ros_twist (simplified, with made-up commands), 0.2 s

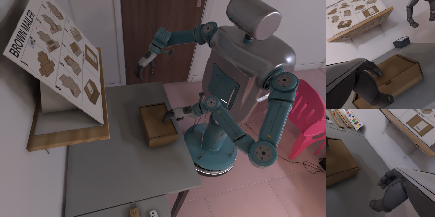R 490 -237 162, 0 3 -100, 99 11 1, 42, tips 15 18 124, 21 75 125, 4 76 125. L 465 25 72, 22 -34 -91, -94 18 -30, 63, tips 15 -9 124, 22 -84 125, 4 -89 125. Base. Camera 859 518 822, -38 -56 -73, -87 48 9

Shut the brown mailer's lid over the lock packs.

right_twist: {linear: {x: 0.201, y: -0.124, z: -0.035}, angular: {x: 0.55, y: -0.84, z: 0.07}}
right_gripper: {position: 0.040}
right_thumb: {thumb_x: 0.001, thumb_y: -0.002, thumb_z: 0.000}
right_index: {index_x: 0.000, index_y: 0.000, index_z: 0.000}
right_middle: {middle_x: 0.000, middle_y: -0.007, middle_z: 0.000}
left_twist: {linear: {x: 0.000, y: 0.003, z: 0.045}, angular: {x: 0.12, y: 0.66, z: 0.00}}
left_gripper: {position: 0.059}
left_thumb: {thumb_x: 0.000, thumb_y: 0.000, thumb_z: 0.000}
left_index: {index_x: 0.000, index_y: 0.000, index_z: 0.000}
left_middle: {middle_x: 0.000, middle_y: 0.005, middle_z: 0.000}
cmd_vel: {linear: {x: 0.000, y: 0.000}, angular: {z: 0.00}}
